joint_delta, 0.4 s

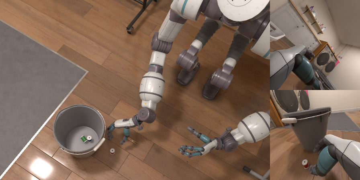R joints 43 12 -23 84 -44 -61 139, 718 -244 87, 62 8 -78, 13 -99 0, 54, tips 21 21 153, 30 95 154, 6 95 154. L joints 35 41 -31 99 3 36 100, 587 105 348, 12 -99 0, -95 -12 -30, 119, tips 21 13 152, 30 -130 154, 6 -130 154. Torso joints 73. Camera 1238 42 1913, -42 -18 -89, -52 85 8

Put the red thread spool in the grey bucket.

R512495500478497509505499t500501500i500500500m500500500 L500500500499500500500500
